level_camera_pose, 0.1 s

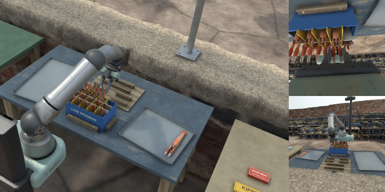R -106 1199 1350, -30 77 -56, 89 1 -46, 33. Base. Camera 1401, 7 67 74, 99 -11 0
R474800588470577444589501454033 B500500500

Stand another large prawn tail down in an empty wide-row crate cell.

R474802588470577444589501454027
